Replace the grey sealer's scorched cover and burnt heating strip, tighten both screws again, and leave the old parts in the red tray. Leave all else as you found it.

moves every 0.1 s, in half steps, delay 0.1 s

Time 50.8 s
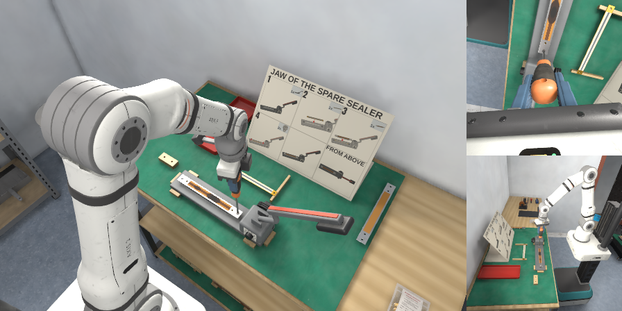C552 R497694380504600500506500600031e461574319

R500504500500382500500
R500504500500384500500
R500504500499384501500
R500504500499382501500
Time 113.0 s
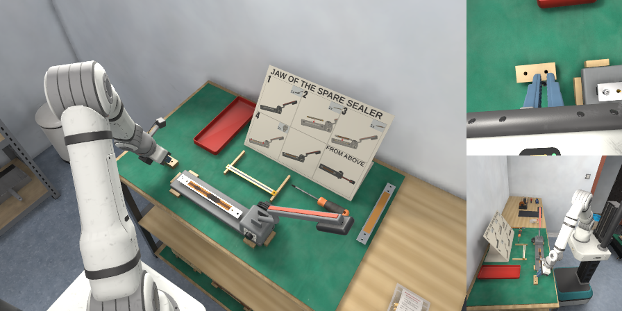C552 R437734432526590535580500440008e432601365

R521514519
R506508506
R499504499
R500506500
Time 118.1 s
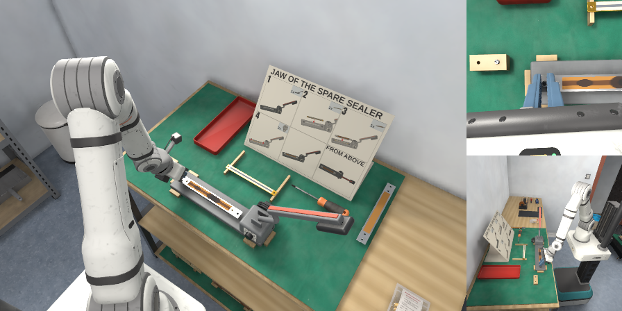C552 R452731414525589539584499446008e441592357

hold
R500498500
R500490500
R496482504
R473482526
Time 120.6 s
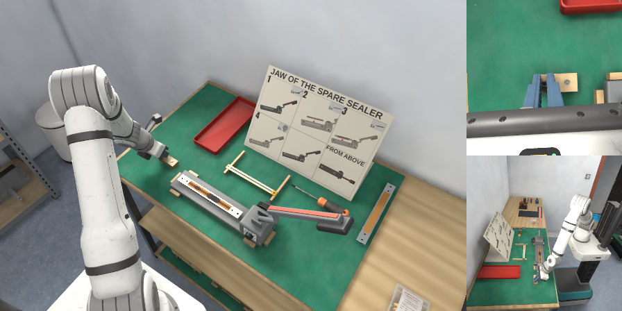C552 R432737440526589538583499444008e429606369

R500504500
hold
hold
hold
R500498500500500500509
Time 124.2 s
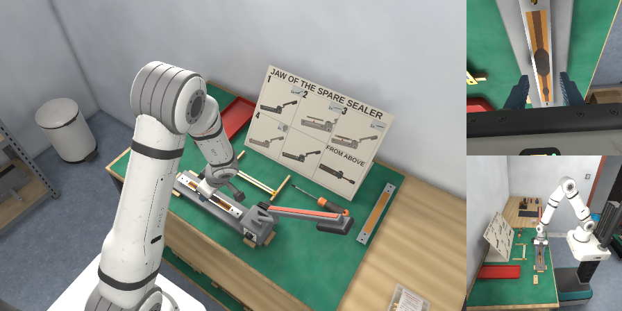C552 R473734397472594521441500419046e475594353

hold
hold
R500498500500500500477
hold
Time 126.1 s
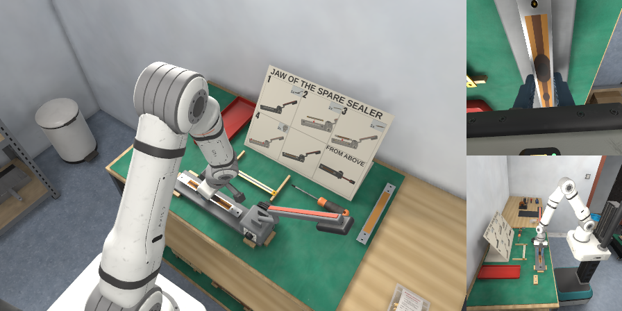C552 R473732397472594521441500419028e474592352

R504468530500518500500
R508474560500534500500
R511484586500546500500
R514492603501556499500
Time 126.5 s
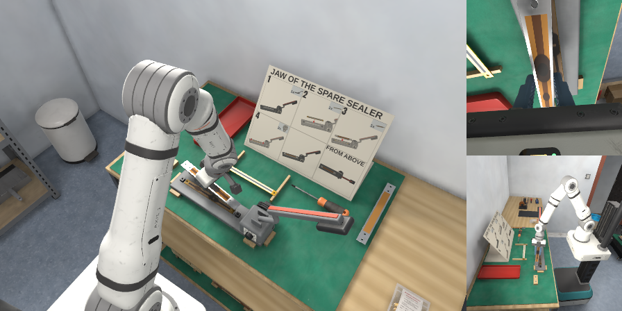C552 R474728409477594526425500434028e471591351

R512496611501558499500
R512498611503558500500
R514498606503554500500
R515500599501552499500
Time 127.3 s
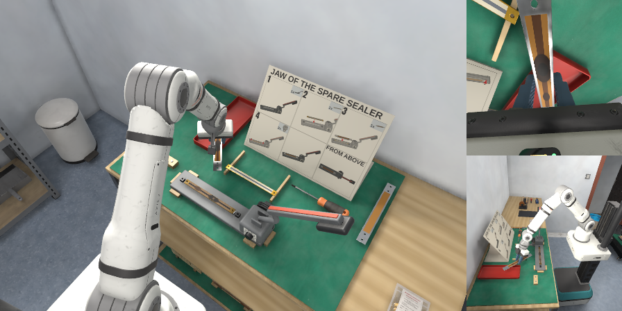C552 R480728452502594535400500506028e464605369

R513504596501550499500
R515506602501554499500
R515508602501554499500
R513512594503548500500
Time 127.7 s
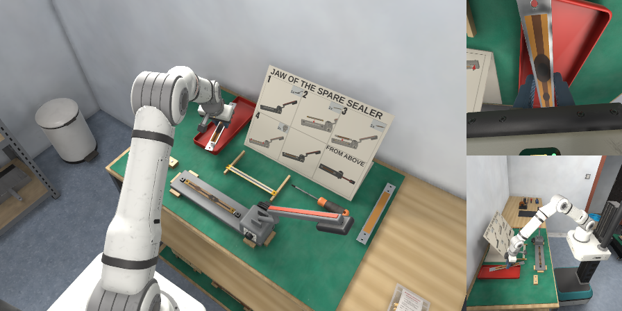C552 R483730473515594531410501543028e461620380

R509510561503534500500
R504508527501518501500
R501504507
R500502500
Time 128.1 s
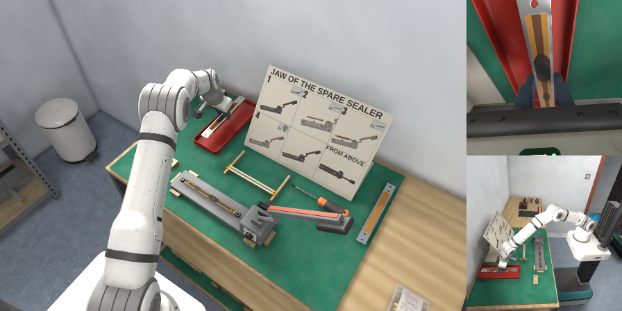C552 R484732482520594529418500557028e461629385

R500500500
hold
R499500499
R500510497499502499500
R499520496499504499500
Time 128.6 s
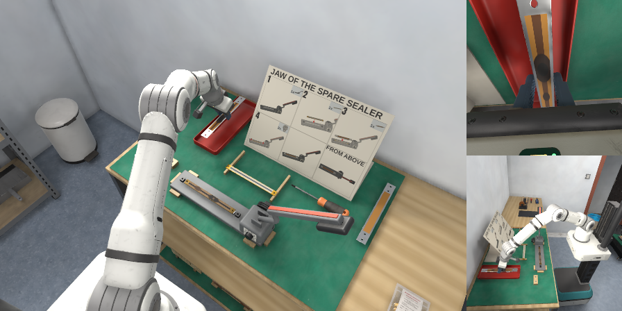C552 R484733482520594529418500557028e460630385

R500532497
R501538499
R501532499
R500518500
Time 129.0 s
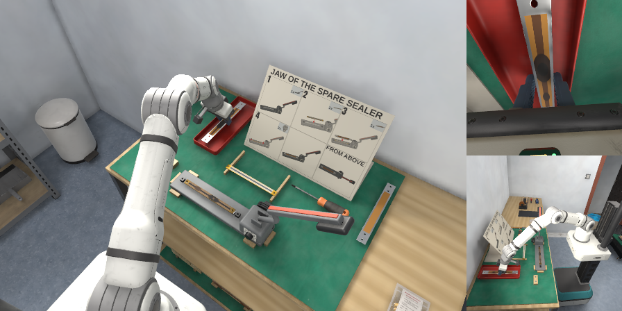C552 R484740482521594528419501558028e461634387

R499506499
hold
hold
R500500500500500500510
R500500500500500500508
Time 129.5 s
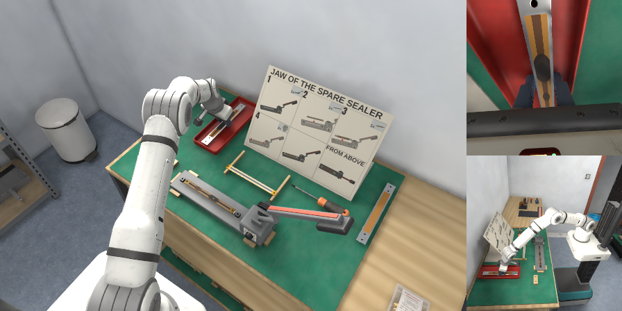C552 R484741482521594528419501558028e461635387

hold
hold
hold
hold
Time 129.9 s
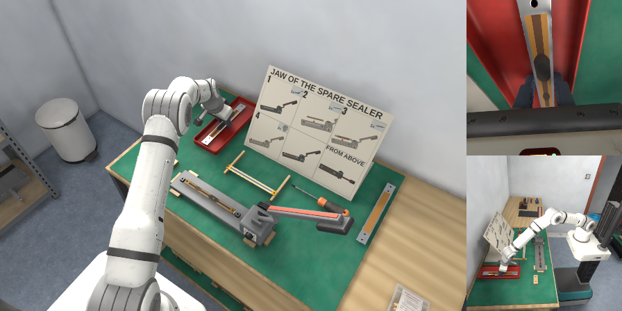C552 R484741482521594528419501558036e461635387

hold
hold
R500470500
R499444493500496500500
R494442453500472500500
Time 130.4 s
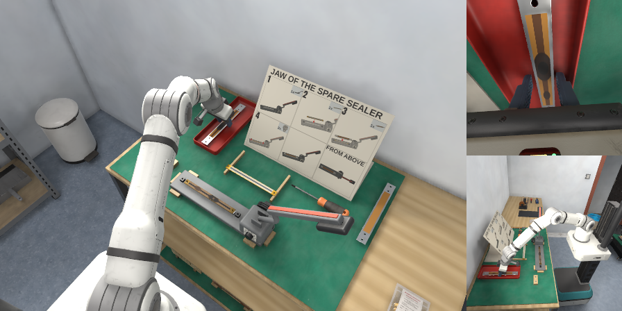C552 R484737482521594528419500558036e460631386

R489460411499448501500
R483474391499438501500
R483486391499438501500
R485494395500444500500
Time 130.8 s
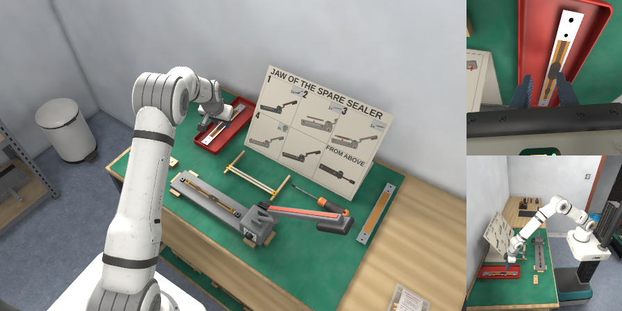C552 R481729463509594534403500524036e463610373

R487496401500448500500
R486496405499450501500
R487498406499450501500
R487498401499448501500
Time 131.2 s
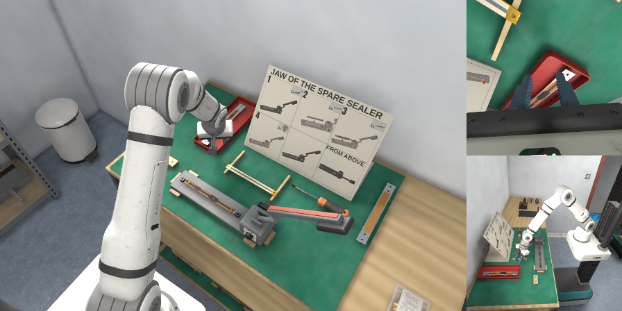C552 R478728442495594535401500486036e466599363

R486498394497444500500
R485500384499440499500
R482502375499438501500
R484506377499438501500
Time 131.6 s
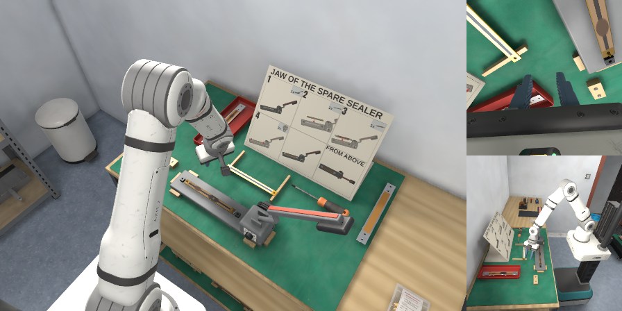C552 R476728418482594530415501447036e470592353

R486510385499442501500
R490512418499458501500
R495510457500478500500
R497508486499490499500
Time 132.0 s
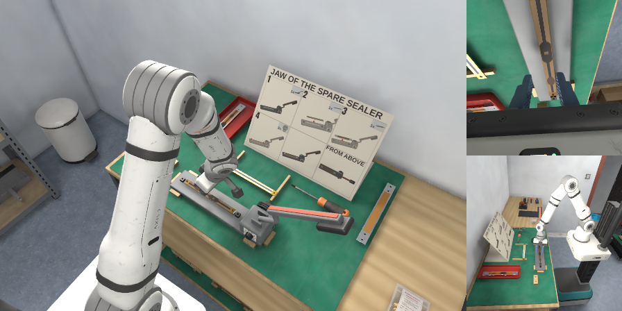C552 R473729397472593522439501421036e473590349

hold
R500502500
hold
hold
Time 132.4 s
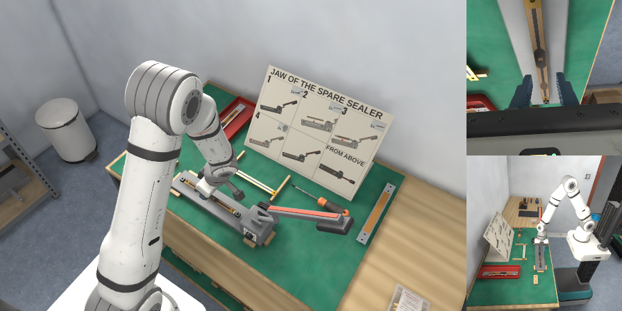C552 R473730396472594521441500419036e473590349

R500512503
R500526508
R500526508
R500518503
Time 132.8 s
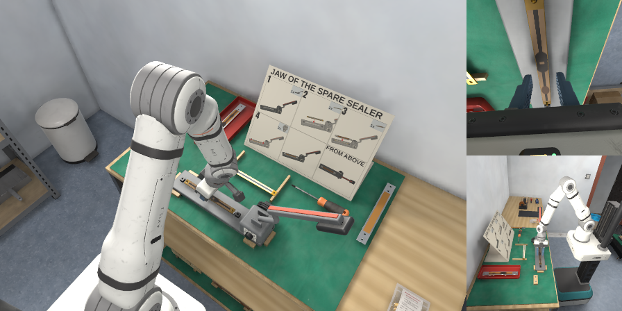C552 R473735398472594520441500419036e474593353

R500508500501500501500
hold
R500500500
R499500499500500500478
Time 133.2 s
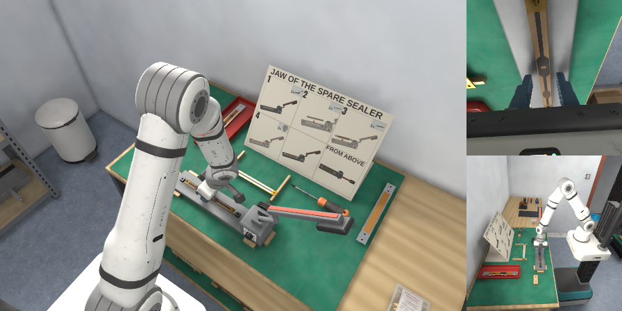C552 R473736398471594521441500419036e475594354

hold
hold
hold
hold
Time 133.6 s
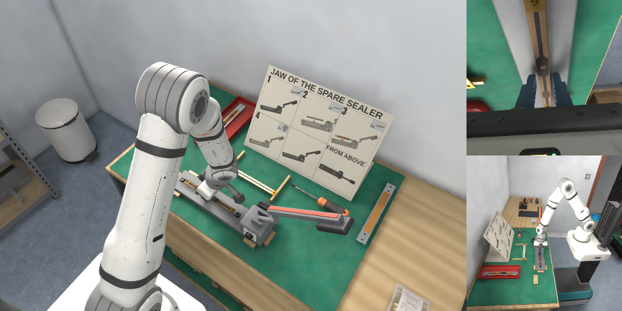C552 R473736398471594521441500419018e475594354

R500500500500500500493
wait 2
R500494500
R500486500
R501476499
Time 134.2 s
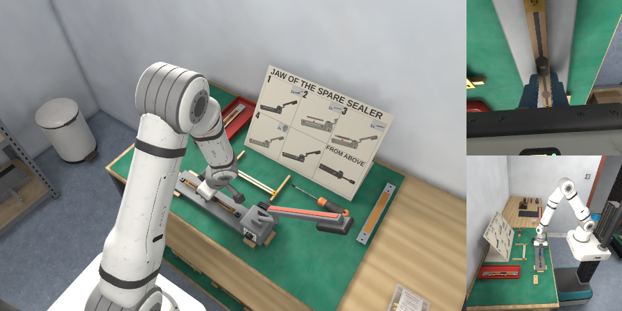C552 R473735398471594521441500419017e474593353

R499468504500502500500
R492470530500512500500
R488478559500524500500
R484486587500534500500
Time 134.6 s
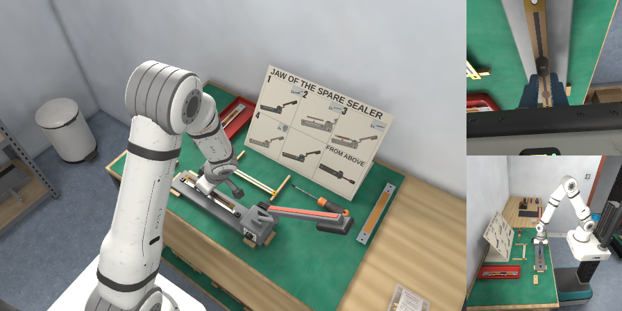C552 R471729404473594523434500425017e471591351

R483490606500540500500
R484494613501544499500
R490498613501546499500
R497498612503548500500
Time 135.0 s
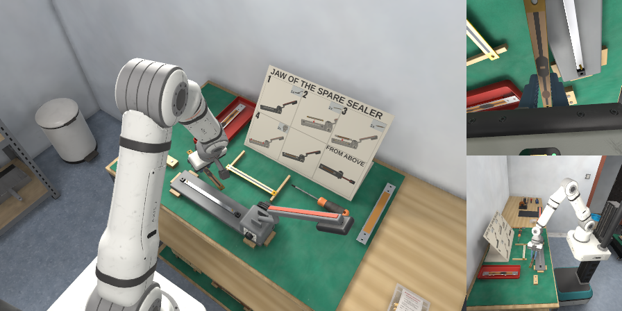C552 R468727427482594530414500449017e465595359

R502500612503552500500
R508502603501552501500
R515502596500550500500
R524502591501552499500
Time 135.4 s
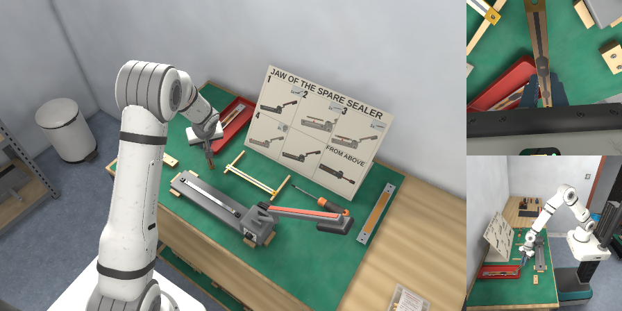C552 R469728447493594534402499480017e461603368

R533502588501554499500
R545506587503560500500
R561508583503566500500
R575512569501568499500
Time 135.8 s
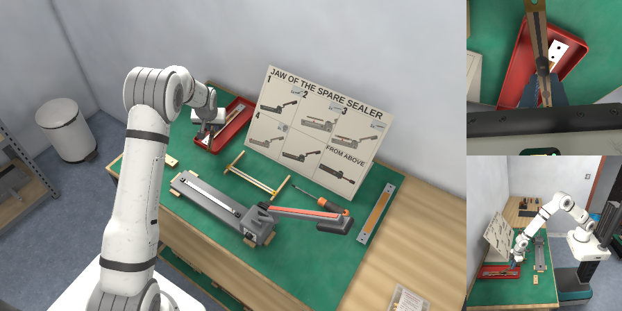C552 R477729467508594534402500522017e461615377

R581514552501564499500
R560514531501542499500
R531510512501520499500
R511504500500508500500
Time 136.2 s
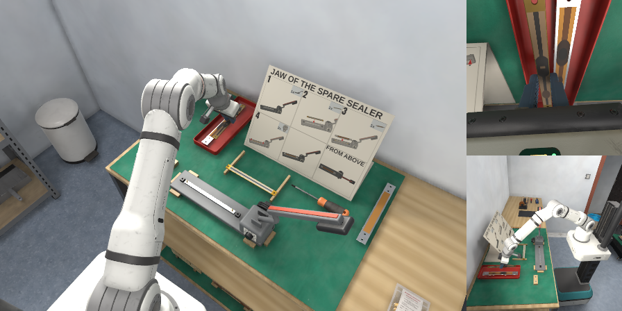C552 R491732477521593529418500557017e464626383

hold
hold
hold
R500510500
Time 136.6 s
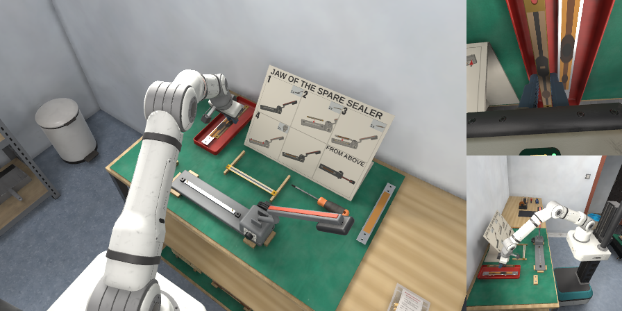C552 R492732477521594529419500558017e465626383

R501522504499500501500
R501534504
R501538501
R500530497
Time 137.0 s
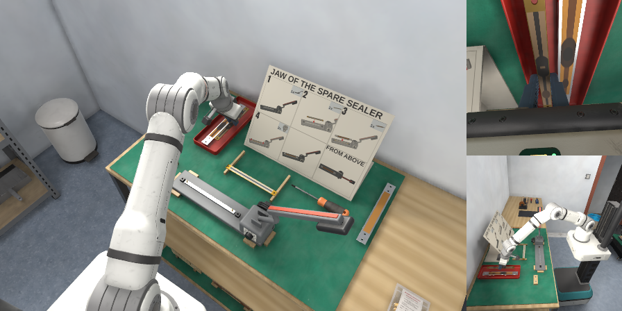C552 R492738477520594528419500558017e465631385

R500516500
R500508500
hold
hold
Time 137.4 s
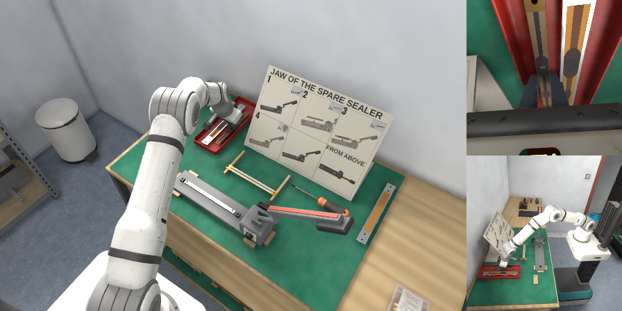C552 R492742477520594528419500558017e465633386

hold
R499498499500500500510
R499498499500500500508
hold
R500500500
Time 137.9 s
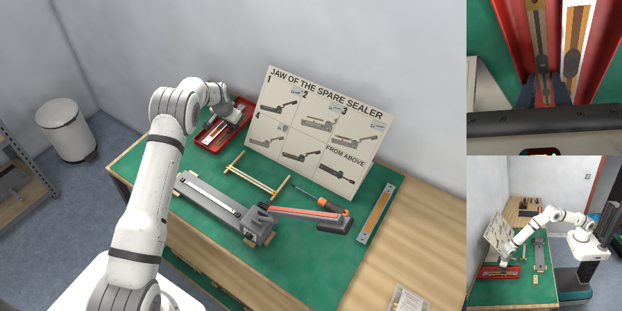C552 R492741477520594528419500558027e465632385

hold
hold
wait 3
R500470500
R496444496501506504509
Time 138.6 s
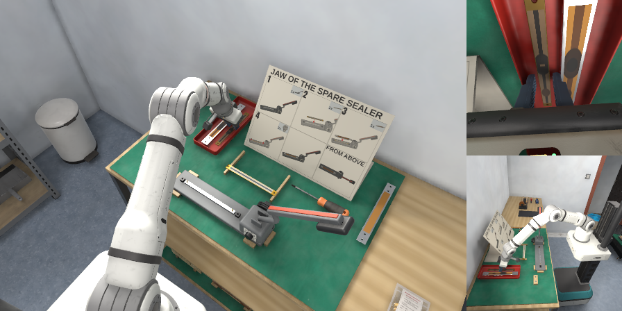C552 R492741477520594528419500558025e465631385

R472444468514532523500
R450464440526560541500
R454480427525566548500
R473490426518560550500
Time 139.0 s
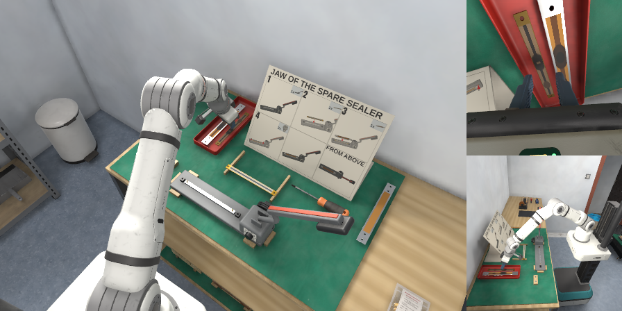C552 R485731469510593535441477578034e465615376

R490498426510556551500
R501500421503554552500
R514502411496554554500
R528504400488556556500
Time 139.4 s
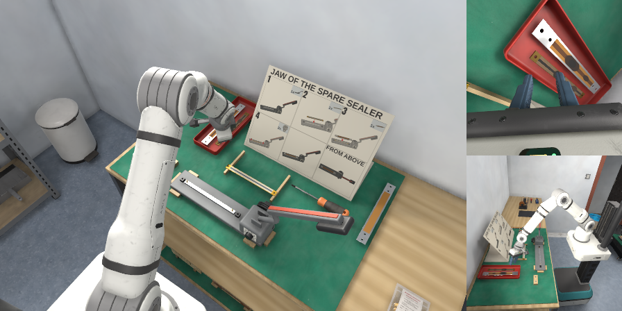C552 R483730452491591541491459591034e472606368

R543504395481554558500
R554506395477550553500
R560510401474544545500
R561512408471538536500
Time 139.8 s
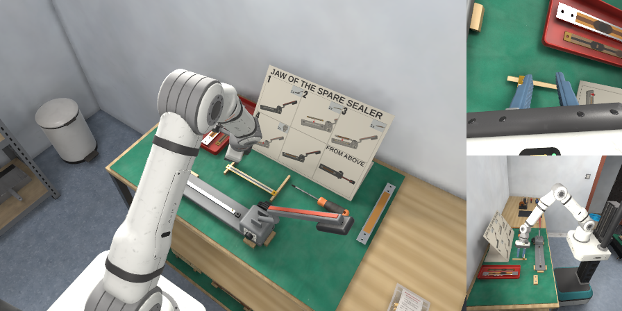C552 R494731430470588536541478589034e486604359

R552514427474528528500
R532514458484516515500
R514510483491506506500
hold
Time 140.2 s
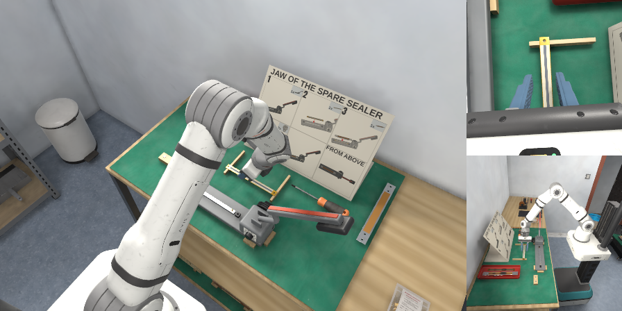C552 R503734417461587529558499581034e494607356

hold
hold
hold
R504514501
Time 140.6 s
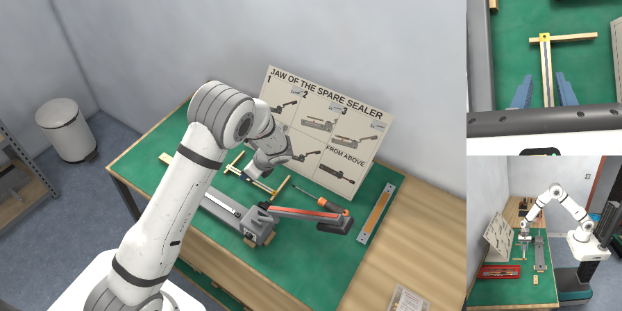C552 R503734417461587528558500581034e494607356

R508526503500502500500
R507528504
R503520503
R500512500
